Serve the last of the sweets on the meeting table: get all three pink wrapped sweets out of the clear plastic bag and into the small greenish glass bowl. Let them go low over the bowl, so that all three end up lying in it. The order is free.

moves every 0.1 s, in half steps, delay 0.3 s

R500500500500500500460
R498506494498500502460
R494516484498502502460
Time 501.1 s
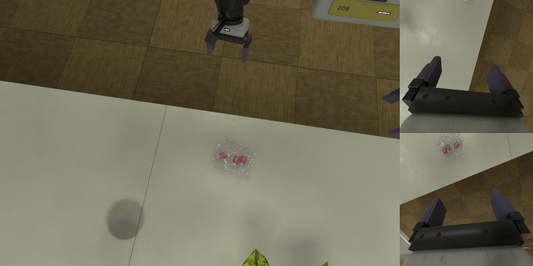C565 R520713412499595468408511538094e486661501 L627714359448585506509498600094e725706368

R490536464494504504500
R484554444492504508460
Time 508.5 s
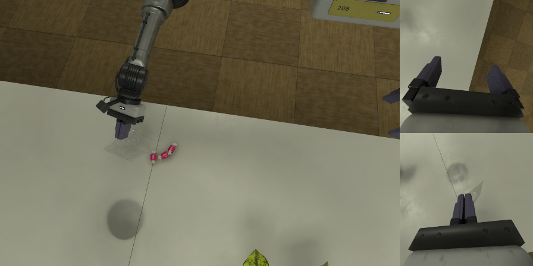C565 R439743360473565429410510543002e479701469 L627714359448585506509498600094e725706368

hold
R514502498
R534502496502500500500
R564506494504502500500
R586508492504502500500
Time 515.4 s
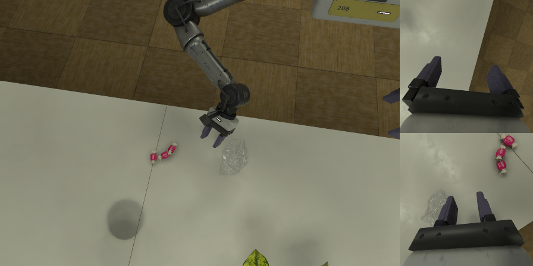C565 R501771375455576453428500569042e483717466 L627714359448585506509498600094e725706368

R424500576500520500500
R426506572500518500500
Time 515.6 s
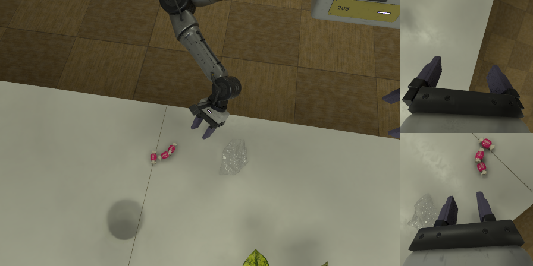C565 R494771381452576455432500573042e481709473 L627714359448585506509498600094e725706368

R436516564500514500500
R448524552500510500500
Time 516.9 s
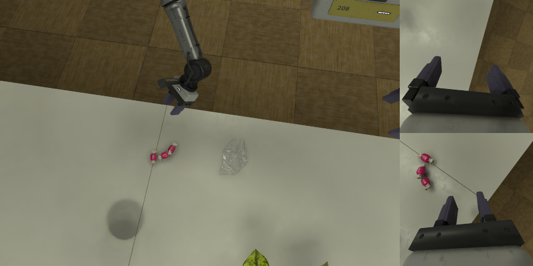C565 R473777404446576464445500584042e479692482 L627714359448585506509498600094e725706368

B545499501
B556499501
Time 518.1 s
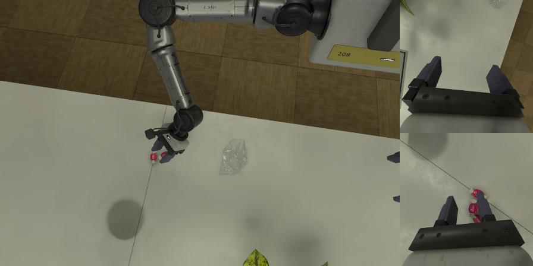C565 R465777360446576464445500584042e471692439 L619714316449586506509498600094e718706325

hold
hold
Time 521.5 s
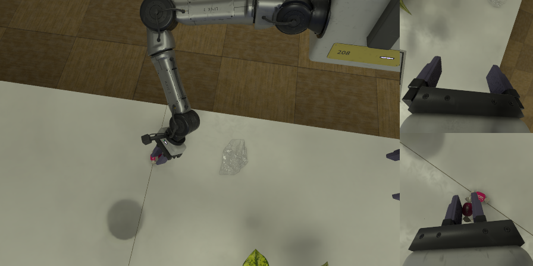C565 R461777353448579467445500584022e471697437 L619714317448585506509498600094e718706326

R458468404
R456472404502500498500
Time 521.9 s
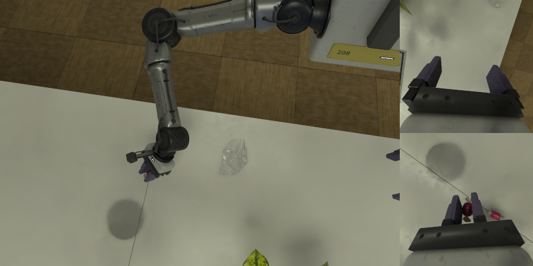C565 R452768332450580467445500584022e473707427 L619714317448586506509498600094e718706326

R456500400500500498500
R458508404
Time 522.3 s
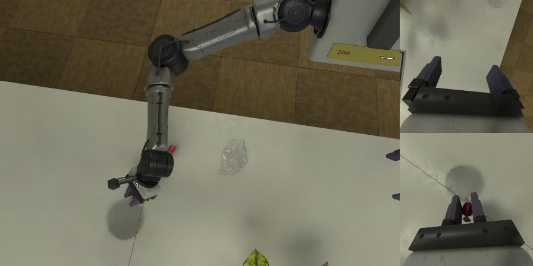C565 R442767312452582468445501584022e478718409 L619714317449586506509498600094e718706326

R482546460
R488554478500500502518
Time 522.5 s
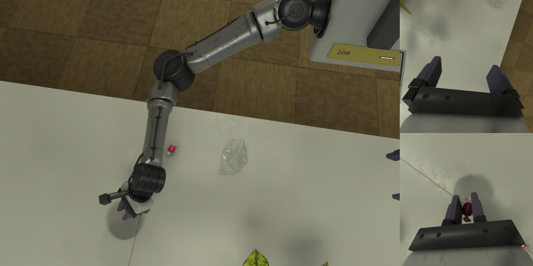C565 R440768305452582469445500584022e482721398 L619714317449586506509499600094e718706326

R494546490
R496530496
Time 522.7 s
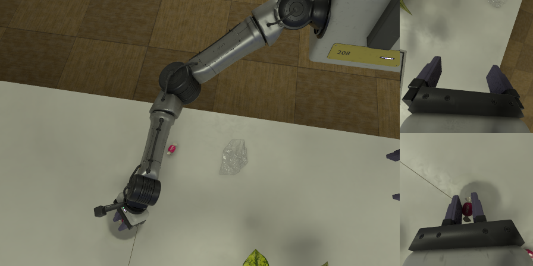C565 R437774300453582469445500584022e486722391 L619714317449586506509499600094e718706326

R498514498
hold
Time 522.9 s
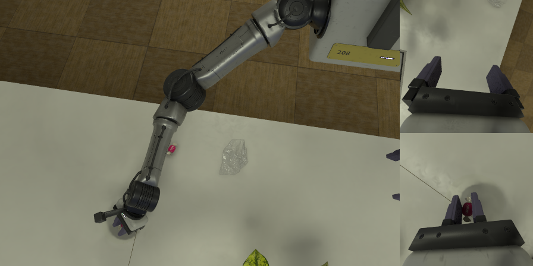C565 R437778299453582469445500584022e489724388 L619714317449586506509498600094e718706326

hold
hold
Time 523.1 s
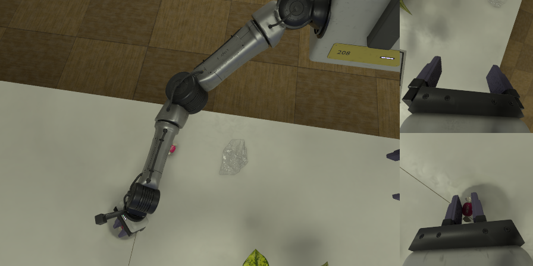C565 R437779299452582469445500584034e490725387 L619714317448585506509498600094e718706326

hold
hold
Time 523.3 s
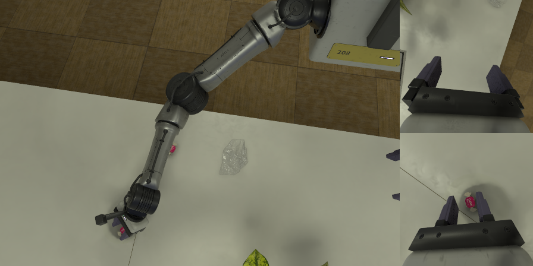C565 R437779299452582469445500584040e490725387 L619714317448585506509498600094e718706326

R500490504
R502476506
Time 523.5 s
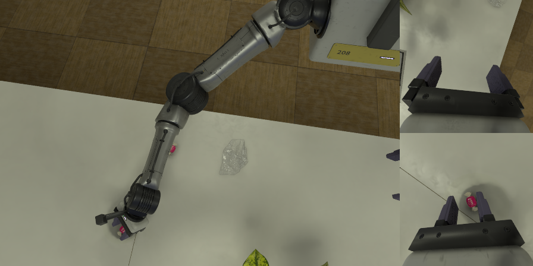C565 R437779299452582469445500584040e490725387 L619714317448585506509498600094e718706326

R502456514
R506444524498500500522
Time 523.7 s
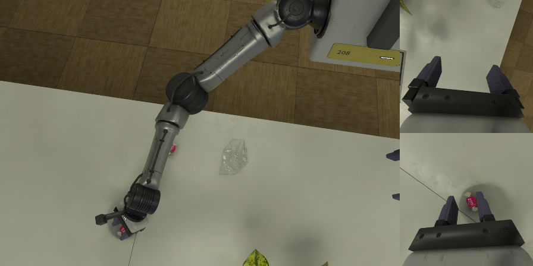C565 R437778299452582469445500584040e489724387 L619714317448586506509498600094e718706326

R510446544498498500500
R518458566498496502500
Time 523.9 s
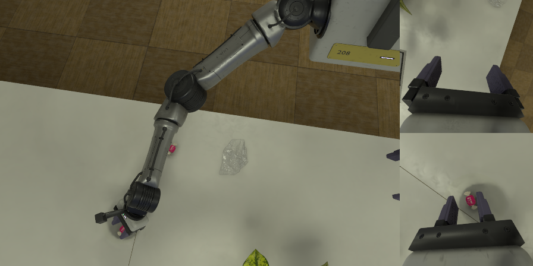C565 R437773301452582469445500584040e487723390 L619714317448585506509498600094e718706326

R524474586498492502500
R530490600498492502500
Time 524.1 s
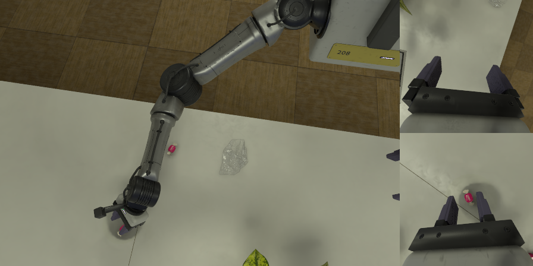C565 R438769304452582468445500583040e483721397 L619714316448585506509498600094e718706326

R530502604498490502500
R532510604498490502500
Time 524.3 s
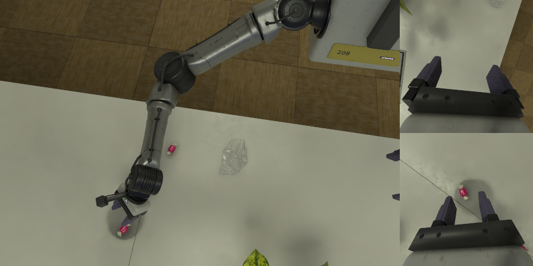C565 R441765315452581466442500582061e478718408 L619714317448585506509498600094e718706326

R532518604498490502500
R530526604498492502500
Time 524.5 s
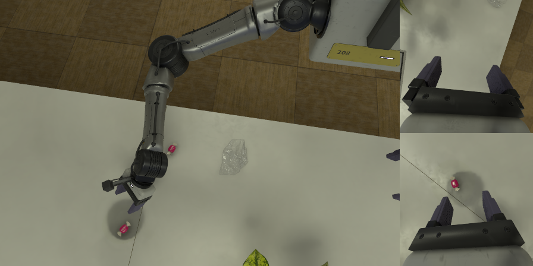C565 R445765325452580463440500580062e474713419 L619714317448585506509498600094e718706326

R530532600498492502500
R530536596500492502500
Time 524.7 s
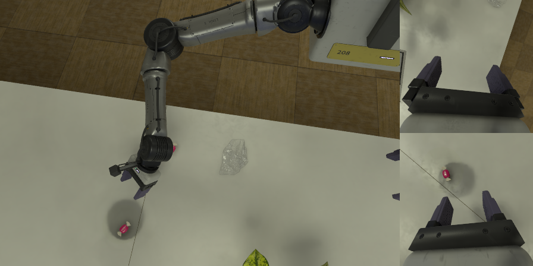C565 R448767336452579461437500578062e472705429 L619714317448585506509498600094e718706326

R526540584500494500500
R520542568500496500500
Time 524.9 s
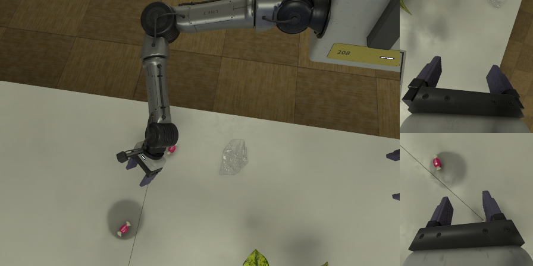C565 R451771346452578459435500576062e471697436 L619714317448585506509498600094e718706326

R514536548
R508526528500498500500
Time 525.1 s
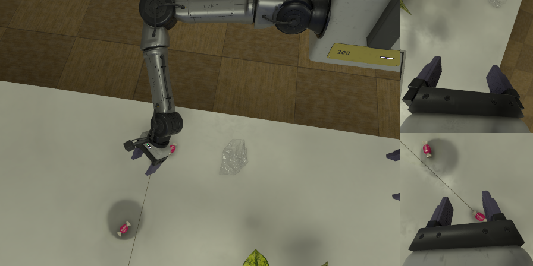C565 R454775355453578458434500575062e471691439 L619714317448585506509498600094e718706326

R502514512
hold
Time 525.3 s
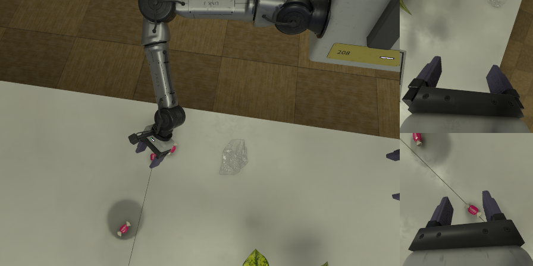C565 R455778358453578458433500574062e471689440 L619714317448585506509498600094e718706326

hold
hold
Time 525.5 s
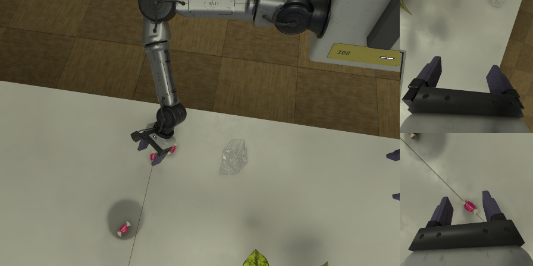C565 R455779360453578458433500574062e471689440 L619714317448585506509498600094e718706326

R500506498
R500514498
R502526500
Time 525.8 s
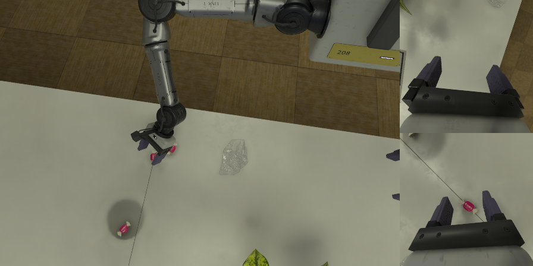C565 R455780360453578458433500574062e471689440 L619714317448585506509498600094e718706326

R502532500
R502528500
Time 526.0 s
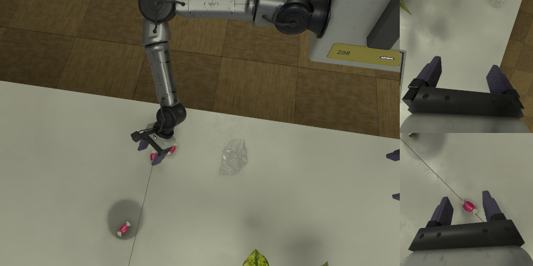C565 R455781360453578458433500574062e471690440 L619714317448585506509498600094e718706326

R500520500
hold
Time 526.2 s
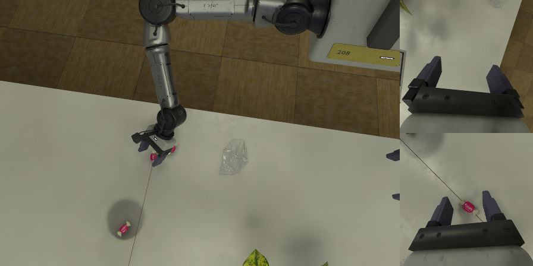C565 R455784360453578458433500574062e471693439 L619714317448585506509498600094e718706326

R500504500
hold
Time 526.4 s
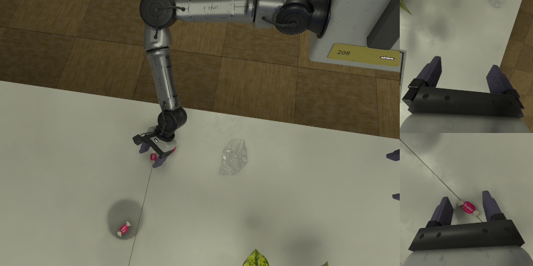C565 R455786360453578458433500574062e471695439 L619714317448586506509498600094e718706326

R500500500500500500460
R500500500500500500460
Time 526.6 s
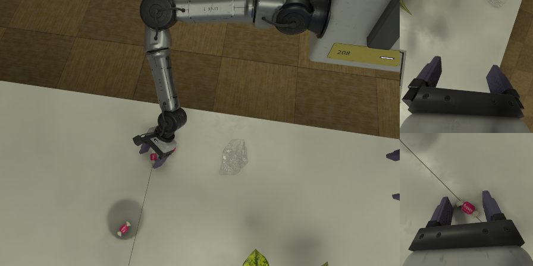C565 R455787360453578458433500574062e471695439 L619714317448585506509498600094e718706326

R500500500500500500460
R500500500500500500460
R500500500500500500460
R500500500500500500461
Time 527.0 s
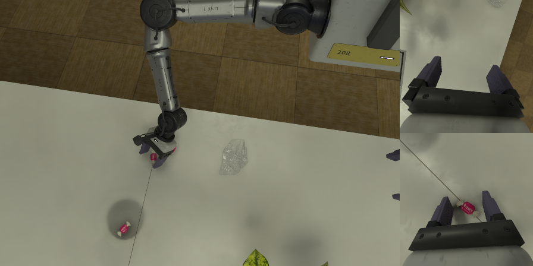C565 R455787360453578458433500574048e471695439 L619714317448585506509498600094e718706326

hold
hold
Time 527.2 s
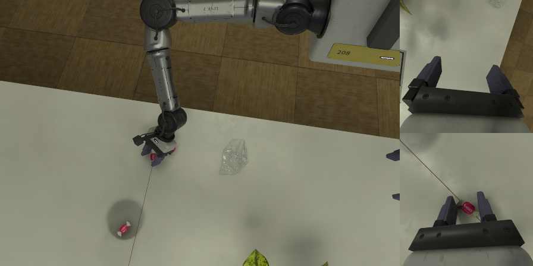C565 R455787360453578458433500574030e471695439 L619714317448585506509498600094e718706326

hold
hold
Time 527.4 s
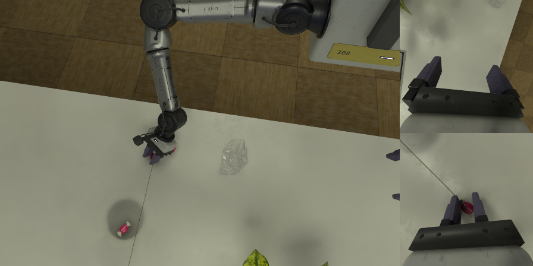C565 R455787360453578458433500574024e471695439 L619714317448585506509498600094e718706326

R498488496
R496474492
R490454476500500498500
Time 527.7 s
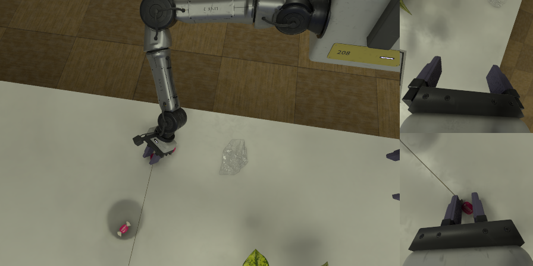C565 R455787360453578458433500574024e471695439 L619714317448585506509498600094e718706326

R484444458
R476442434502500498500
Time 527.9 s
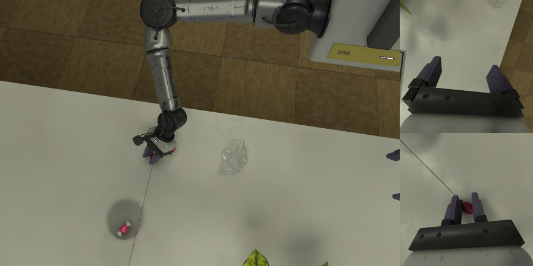C565 R455784359453578458433500574024e471694439 L619714317448586506509498600094e718706326

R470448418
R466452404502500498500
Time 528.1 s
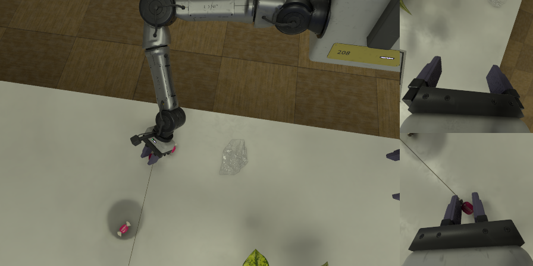C565 R453777354454578458433500574026e471692439 L619714317448585506509498600094e718706326

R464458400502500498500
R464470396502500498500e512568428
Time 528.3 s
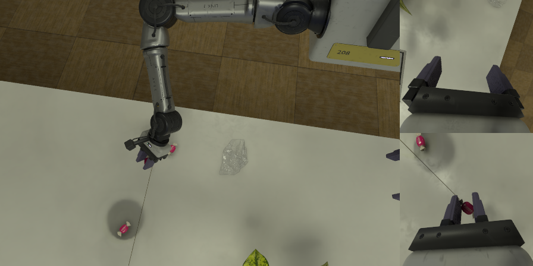C565 R450773347455579458433500574026e471696437 L619714317448585506509498600094e718706326

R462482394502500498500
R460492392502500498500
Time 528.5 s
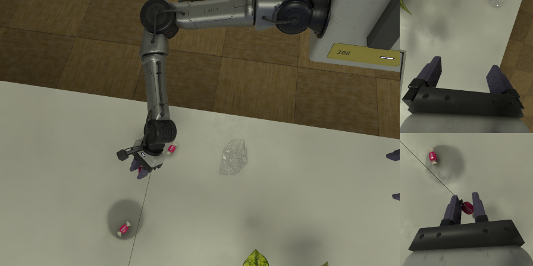C565 R446769337455580459433500574026e472703432 L619714317449586506509498600094e718706326

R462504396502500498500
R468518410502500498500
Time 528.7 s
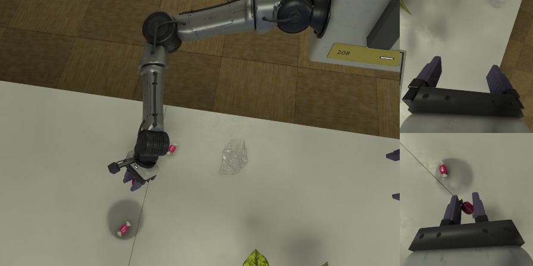C565 R441766323457581460433501574026e473710423 L619714317449586506509498600094e718706326

R474532428
R482546452
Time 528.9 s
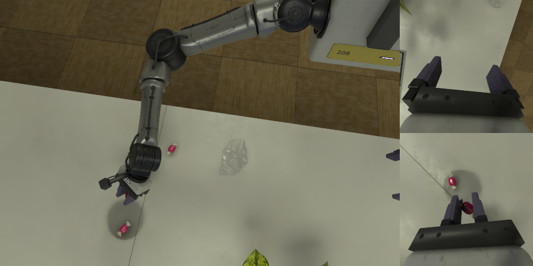C565 R438767312458582461432501574024e477716412 L619714317449586506509499600094e718706326

R488554472502502502516
R494548488
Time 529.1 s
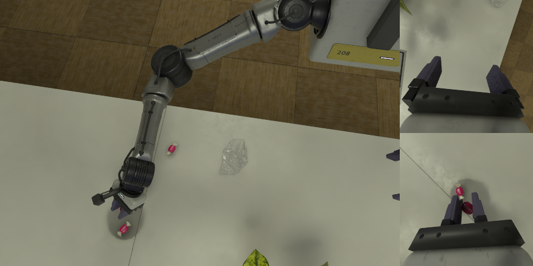C565 R436769307459582461432501574024e481719402 L619714316449586506509499600094e718706326

R496534494500500502500
hold
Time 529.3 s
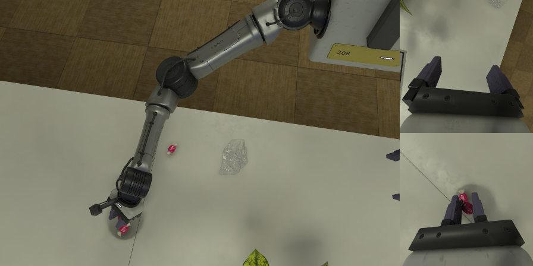C565 R434775303459582461433501574024e484722396 L619714317449586506509498600094e718706326

R498506502
hold
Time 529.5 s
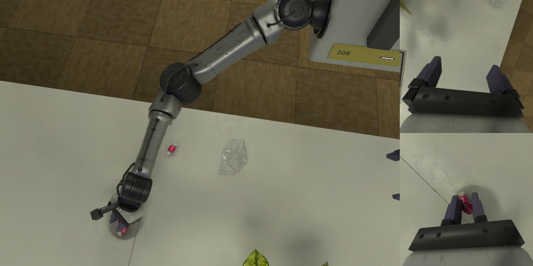C565 R434779302458582461433500574035e485723394 L619714317449586506509498600094e718706326

hold
hold
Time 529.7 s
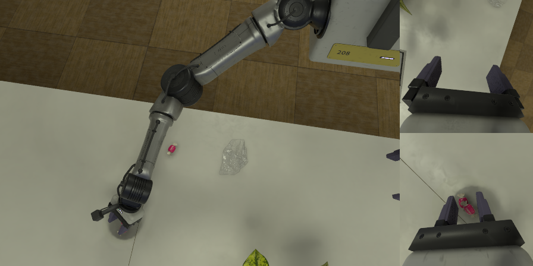C565 R434779303458582461433500574040e486724393 L619714317448585506509498600094e718706326

hold
hold
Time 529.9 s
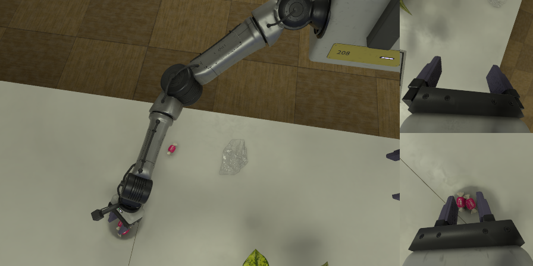C565 R434779303458582461433500574040e486724394 L619714317448585506509498600094e718706326

R500490502
R502476504
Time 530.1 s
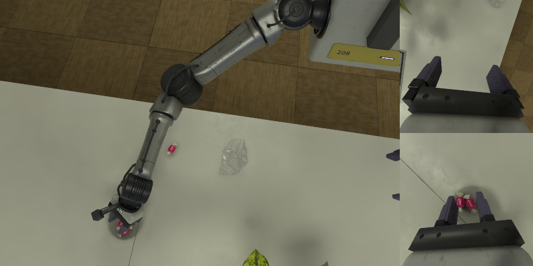C565 R434779303458582461433500574040e486724394 L619714317448585506509498600094e718706326

R506456512
R512446522500500500503
R520448540
